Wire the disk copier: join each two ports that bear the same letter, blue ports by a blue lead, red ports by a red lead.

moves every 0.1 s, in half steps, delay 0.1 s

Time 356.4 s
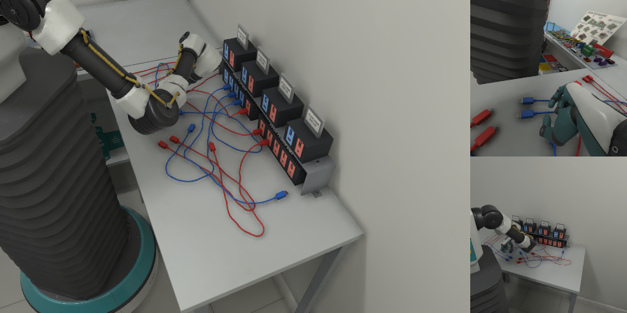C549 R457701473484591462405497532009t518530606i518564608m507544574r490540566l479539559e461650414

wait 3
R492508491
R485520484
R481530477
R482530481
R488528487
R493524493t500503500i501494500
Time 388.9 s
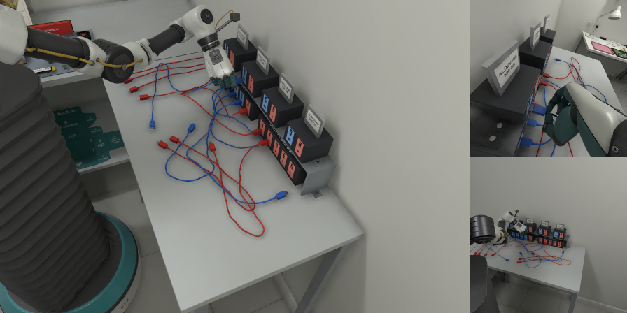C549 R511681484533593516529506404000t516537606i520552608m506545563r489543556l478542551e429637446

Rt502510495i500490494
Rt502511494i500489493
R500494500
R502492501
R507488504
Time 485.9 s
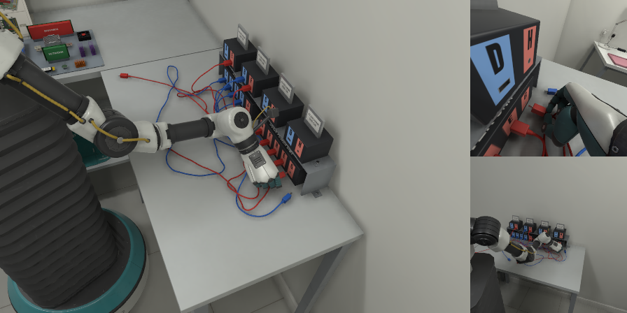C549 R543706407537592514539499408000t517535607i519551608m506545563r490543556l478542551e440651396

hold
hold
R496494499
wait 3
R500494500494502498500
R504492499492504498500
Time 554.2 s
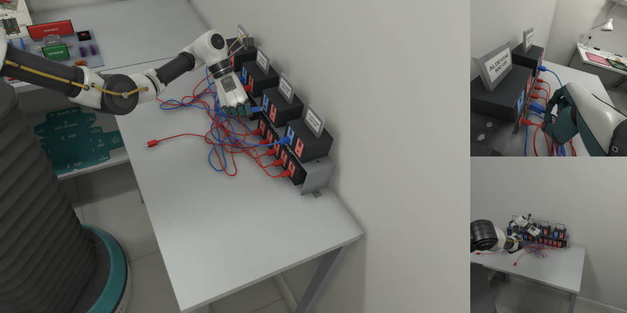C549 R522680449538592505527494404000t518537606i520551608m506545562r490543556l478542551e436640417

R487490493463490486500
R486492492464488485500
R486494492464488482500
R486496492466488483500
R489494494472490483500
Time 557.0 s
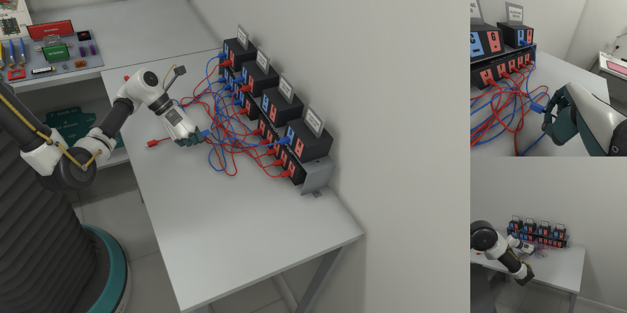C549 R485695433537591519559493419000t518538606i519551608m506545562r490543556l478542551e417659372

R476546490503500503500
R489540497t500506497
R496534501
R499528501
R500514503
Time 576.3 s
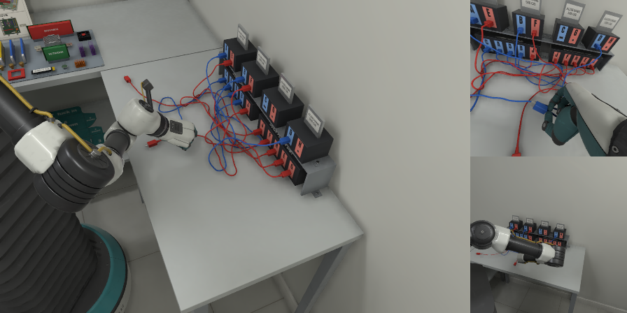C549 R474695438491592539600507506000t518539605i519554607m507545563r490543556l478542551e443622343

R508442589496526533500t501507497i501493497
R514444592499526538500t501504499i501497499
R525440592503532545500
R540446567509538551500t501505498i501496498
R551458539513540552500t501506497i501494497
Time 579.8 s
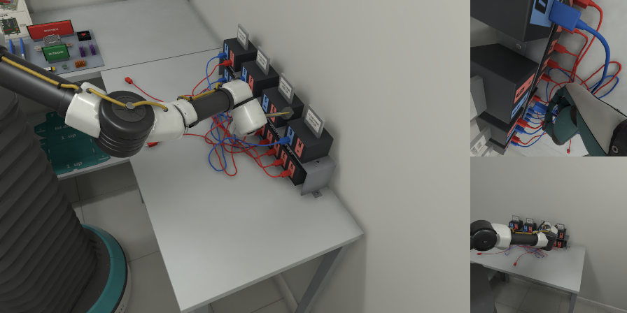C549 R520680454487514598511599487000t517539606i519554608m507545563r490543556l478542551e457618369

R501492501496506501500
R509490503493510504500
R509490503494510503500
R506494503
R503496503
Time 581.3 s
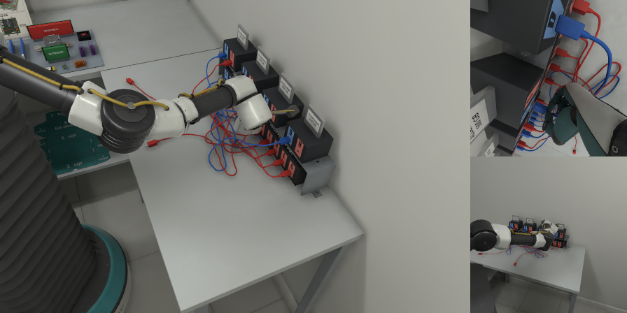C549 R525679454492517598508598484000t517539606i519554608m507545563r490543556l478542551e457620373

R508492500
R514488500
R518488501
R523488505
R527488510
R527488512
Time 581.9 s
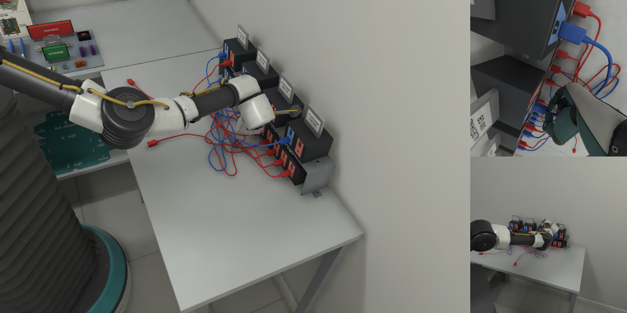C549 R526678454492517598508598484000t517539606i519555608m507545563r490543556l478542551e457621377

hold
hold
R516490504
R507492501
R499496499
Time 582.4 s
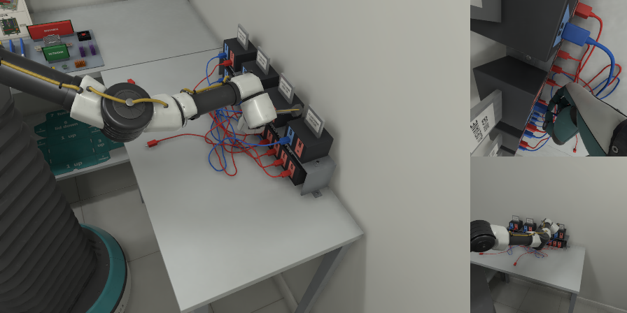C549 R527678454492517598507598483000t517540605i519555608m507545563r490543556l478542551e456622380

R494496497
R493496499
hold
hold
hold
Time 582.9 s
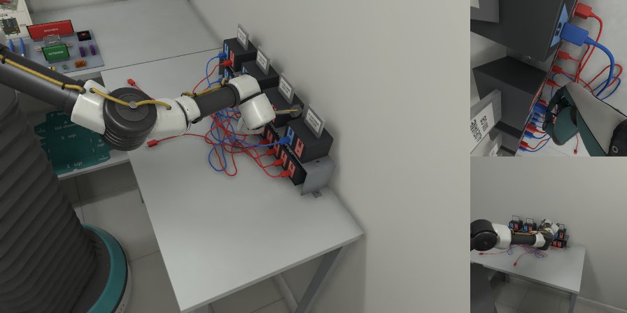C549 R527678454493517598508598484000t517539606i519555608m507545563r490543556l478542551e457620374

Rt501507497i501493496
Rt501504498i501495498
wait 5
Rt501505498i501495497
hold
Rt500506497i501494497
hold
hold
Rt500507496i501493496
R493496499
Rt501503498i501497498m500499503r500499502l500499501
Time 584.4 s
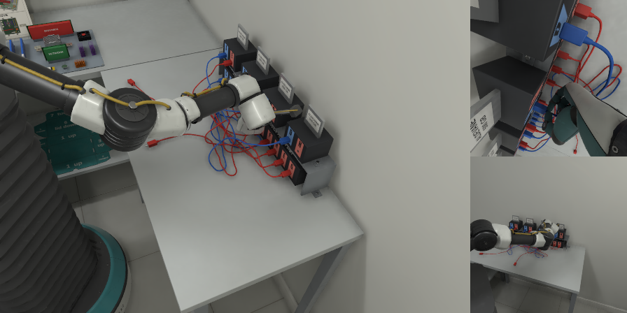C549 R526678454492517598508598484000t518539606i519555608m507545563r490543556l478542551e457620374

Rt500496500i500504499m500499506r500499504l501498503
Rt500492501i499509500m500499510r500497507l501498507
Rt499491501i498509500m500500509r500498507l500499504
Rr500499505
Rt500498500i500502500l500500502
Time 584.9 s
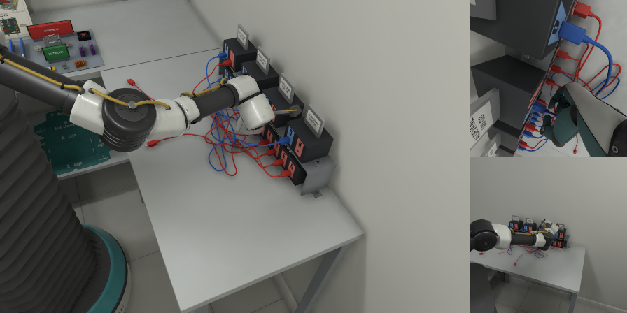C549 R526678454492517598508598484007t518531607i518563608m507543573r490540564l478540557e457620373

Rr500500502
R496494499
R498488484496498499500l501500501
R498476470489496497500
R494454466473490493500
R483436475459484488500l500500501
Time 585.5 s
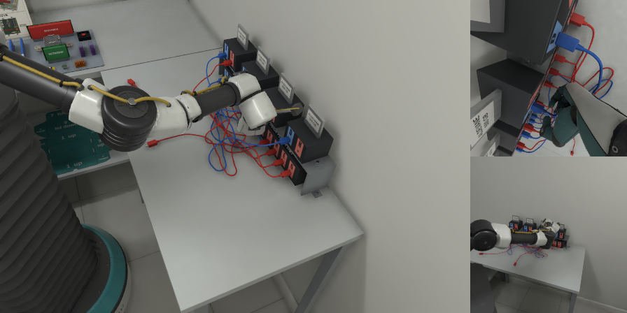C549 R526676450491522597510597479009t518530607i518564608m507544574r490540566l479539559e458617371

R473430485447478482500
R465436490445476477500
R456450496446474472500
R446464503450470468500
R434478513457464467500e506464506
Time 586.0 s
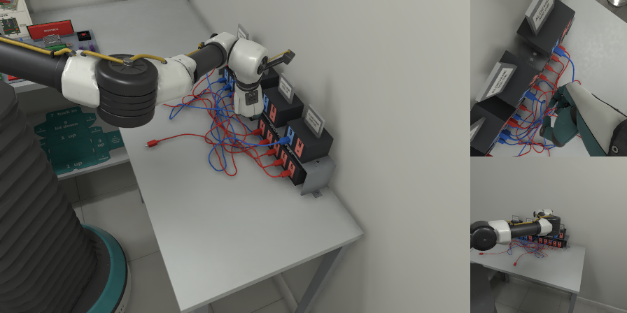C549 R519664446482564575534575444009t518530607i518564608m507544574r490540566l479539560e462596366

R427488521464456468500e499512499
R427502529477446475500e487582490
R427514538487438479500e480624497
R427522546494436483500
R426522547497434486500
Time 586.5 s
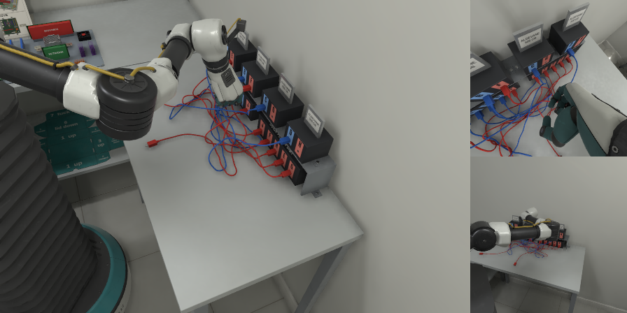C549 R502665452474584548573550453009t518530607i518564608m507544574r490540566l479539560e461603366

R428526542497434486500
R435526535500434486500
R442526525501434484500
R446526515504434484500
R453524508506434486500
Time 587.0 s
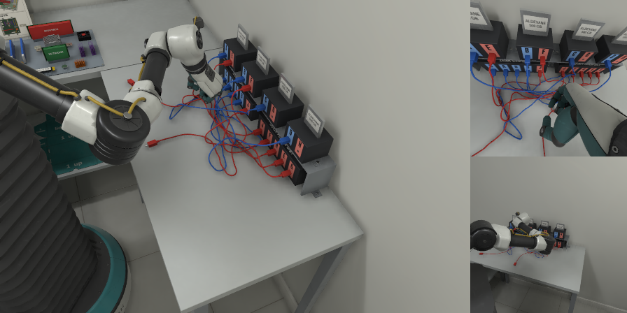C549 R485672460463588528592538502009t518530607i518564608m507544574r490540566l479539560e454623368

R458524500507434487500
R463524495508434489500
R466524489511434489500
R469524486513436490500
R470524485511438491500
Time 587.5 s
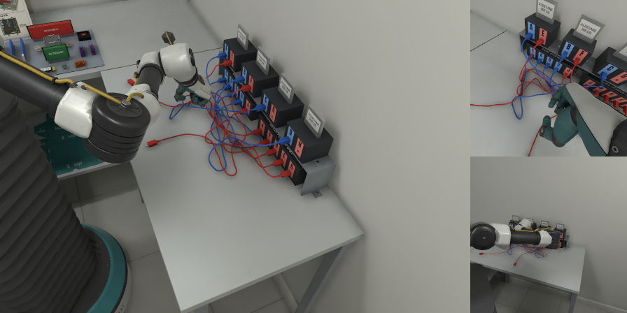C549 R476679458461591513579526555009t518530607i518564608m507544574r490540566l479539560e457612361

R467524488511440494500
R472522489513442496500e511458514
R480516489511454497500e510464518
R487510490508468497500e512454528
R489506492504476499500e515446539
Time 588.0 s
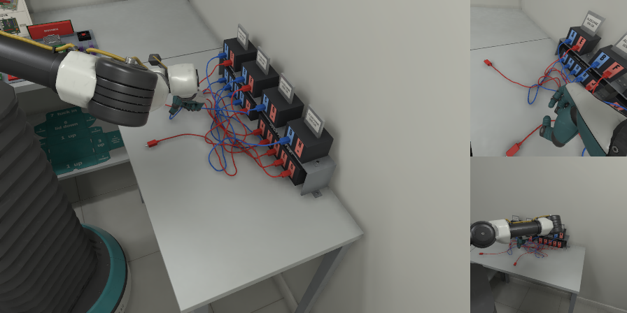C549 R470685455462592503546516587009t518530607i518564608m507544574r490540566l479539560e462595363

R487504493503480500500e513444549
R486504494504480501500e512436562
R486504497504482499500e508442564
R487504499504484493500e505464547
R489500497501490493500e502490516
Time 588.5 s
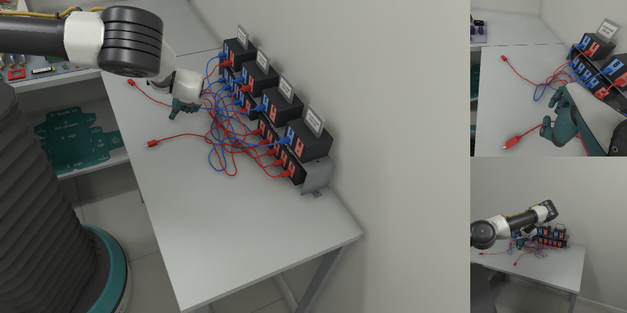C549 R468687453462593501530512595009t518530607i518564608m507544574r490540566l479539560e465581376

R490496496e500502497
hold
hold
hold
hold
hold
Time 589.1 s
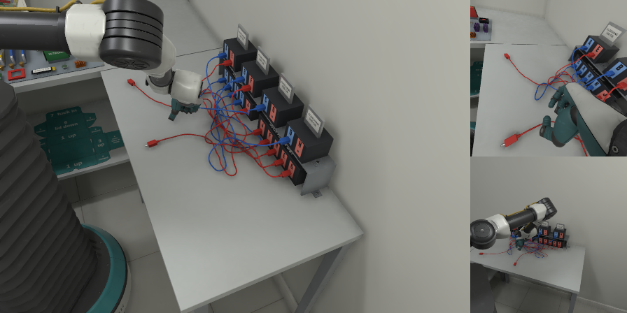C549 R468687453464593500528511595009t518530607i518564608m507544574r490540566l479539560e465578379

hold
R494494497
R500494494500498497500
R510494490499496496500
R520496486499494493500
R525496480497492492500e495532459
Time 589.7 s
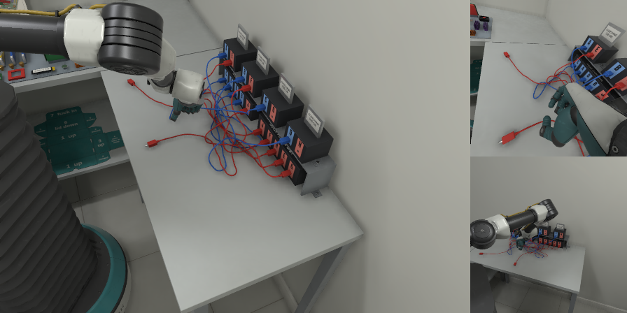C549 R470687452466594499526511596009t518530607i518564608m507544574r490540566l479539560e465580377

R528500474494490492500e492548445
R527502470494486494500e488562441
R521508467496482496500e485572446
R510512470496478499500e480582452
R497516475497476503500e476590462
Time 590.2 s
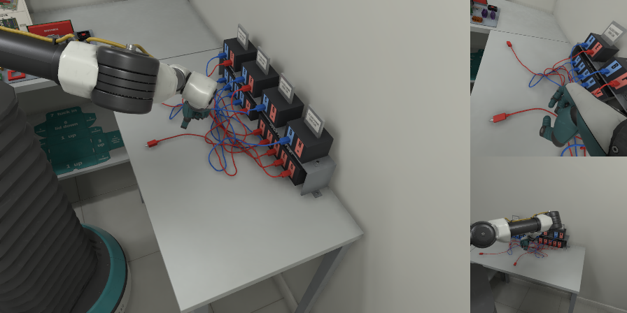C549 R477689445472596492516513598009t518530607i518564608m507544574r490540566l479539560e463591366

R484520482500472506500
R470522490503466508500
R459522499506464511500
R452520509509462514500
R448516516510464515500
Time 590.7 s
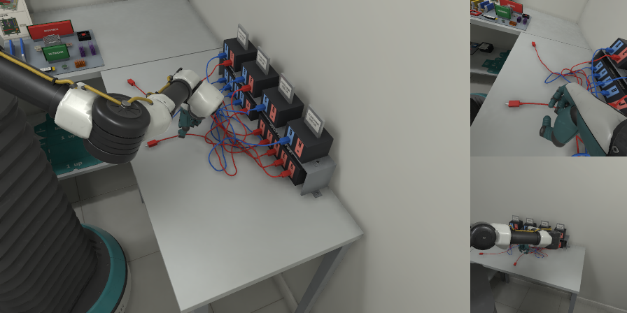C549 R471695442468594486488511599009t518530607i518564608m507544574r490540566l479539560e457613361

R446512520511466514500
R452506520511470511500
R461502517511474508500
R472500514507482507500
R483498509504490504500
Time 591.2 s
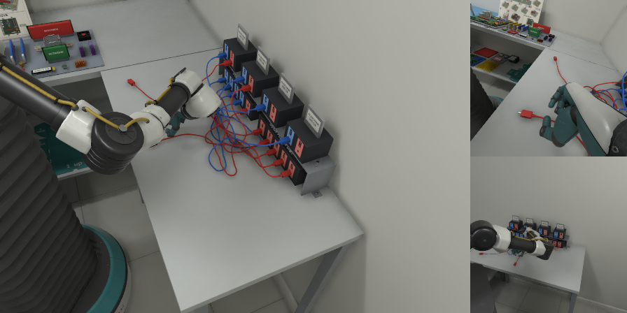C549 R460698446463592486462498592009t518530607i518564608m507544574r490540566l479539560e450629367

hold
hold
R499498499
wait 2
R500500500
hold
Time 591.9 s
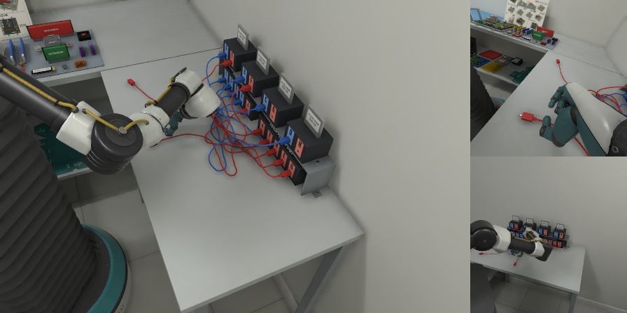C549 R459698447462591486459497591009t518530607i518564608m507544574r490540566l479539560e449631368

R500498500
hold
hold
R497500500
R490512496
R482528490
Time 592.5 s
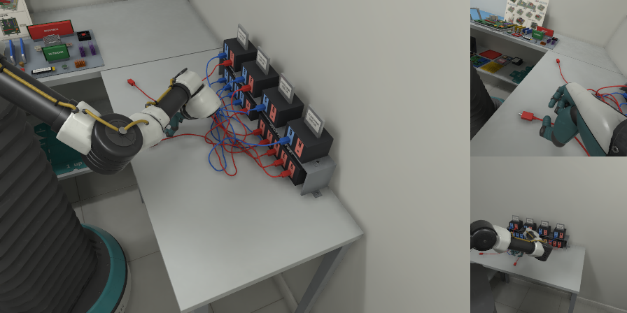C549 R459698447462591486459497591009t518530607i518564608m507544574r490540566l479539560e449631368

R476538488
R477542489
R484538493
R490530496t500505500i500495500
R491516497
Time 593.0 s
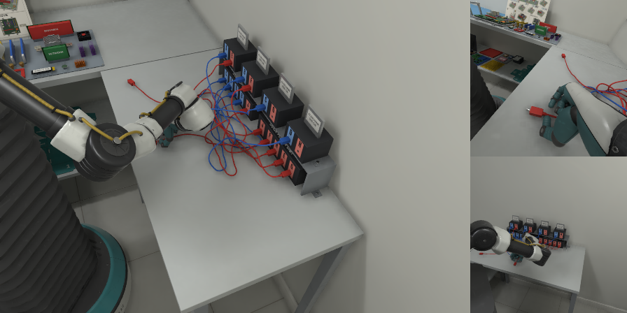C549 R455708444462591486459497591009t518530607i518564608m507544574r490540566l479539560e445637368

R490504496i501495500
Ri501495500
Rt500501500i501495500
R497500500t500501500i500495500
Rt500502500i500495500
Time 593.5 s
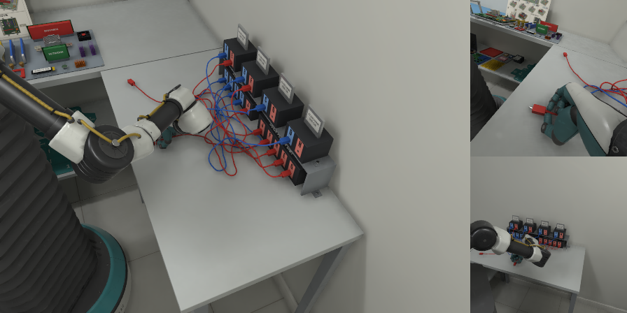C549 R453710444462591486459497591000t518536606i519556608m507544574r490540566l479539560e444638367

Rt500503501i499500500
Rt500501500i500498499
Rt500505497i501494496m500500497r500500498l500500498
Rt501509495i502490494r500500497
Ri502490494m500500497r500500497l501500497
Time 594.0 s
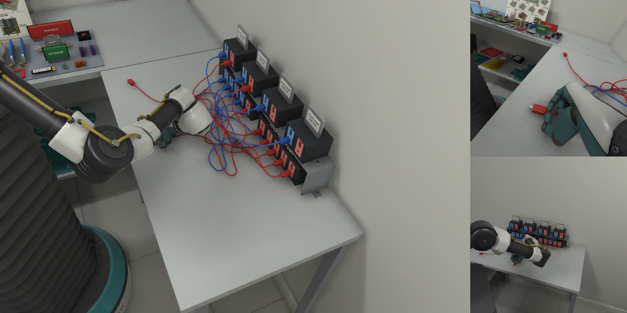C549 R453710443462591486459497591000t518537606i519553608m507544573r490540565l479539559e444638367

Rm500500497r500500497
Rm500500497r500500497l501501498
Ri501491495m500500497r500500497l500500498
Rm500500497r500500497l500500498
hold
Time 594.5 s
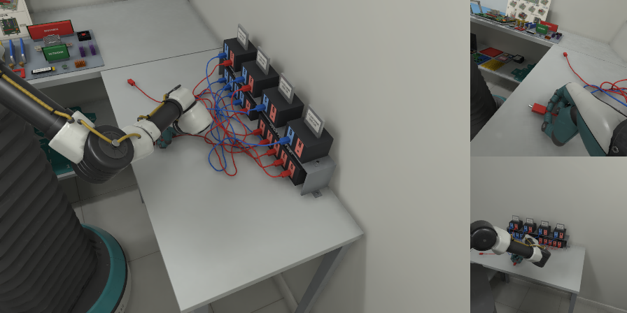C549 R453710443462591486459497591000t518537606i519552607m507544568r490540561l479540555e443638367

R499494501t501510495m500500497r500501497l500501498
R499476501
R499452504500502500500t501508496m500500497l500501498
R502430513500512500500t501505498i501494497r500501498l500501498
R500420523500524500500t501504498i501495498m500501498
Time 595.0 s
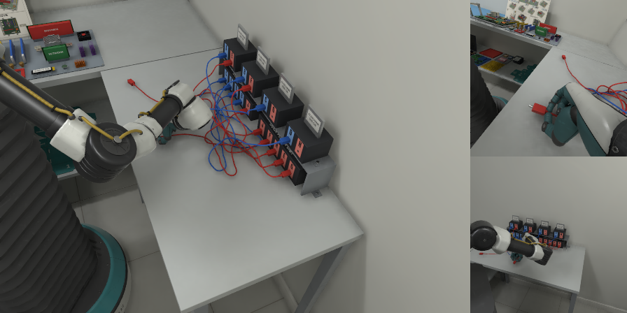C549 R454704444462591486460497592000t517537606i519552608m507544564r490541557l478541552e446635366

R492438534500544500500r499501499
R481464540500558500500r499502499
R476480538500560500500t501506498i501495497
R479484536500554500500t501507497i501494496
R483486531500550500500t501506498i501495497
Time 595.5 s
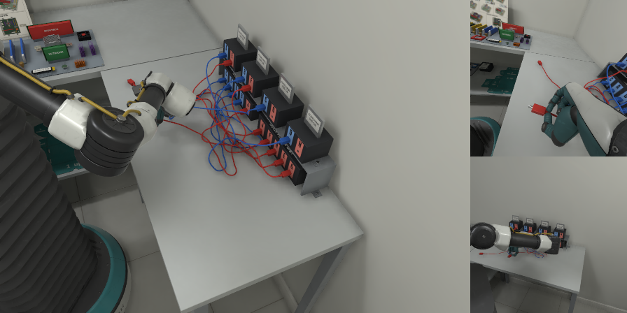C549 R451693453460592502500498600000t518536606i519552608m507545563r490543556l478542551e453618357

R486486528501548501500
R488486524501550501500t501506497i501494496
R496484521501552499500
R507484515501558499500t501507496
R518482510500564500500t501508496i502492495
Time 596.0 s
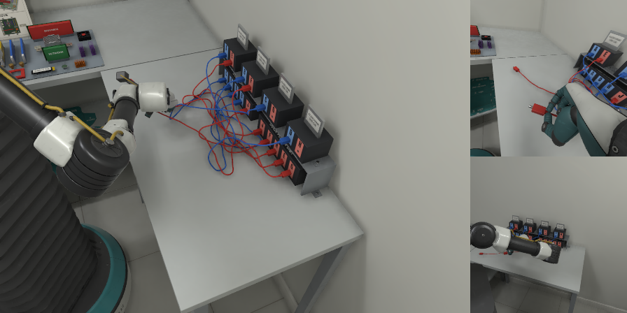C549 R449690459464591519542497591000t517537606i519552608m507545563r490543556l478542551e446625351

R531482500500568500500t501509496i502491495
R544480492499570499500t501510495i502490494
R559480482499570499500t501511494
R569482475500570500500
R575482472500570500500
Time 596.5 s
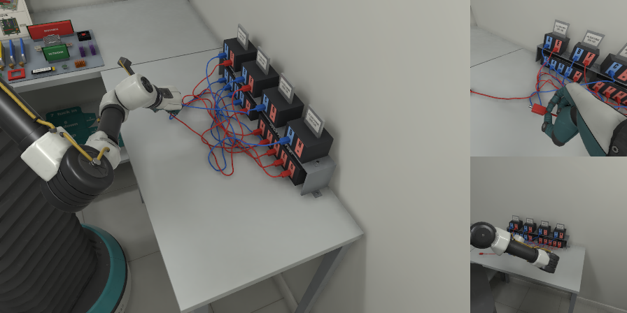C549 R460686458480592535585498553000t517537606i519552608m507545563r490543556l478542551e439633348

R573482471499570499500
R575480472499570499500
R575482470499570499500
R575480472500570500500
R573482474499568501500
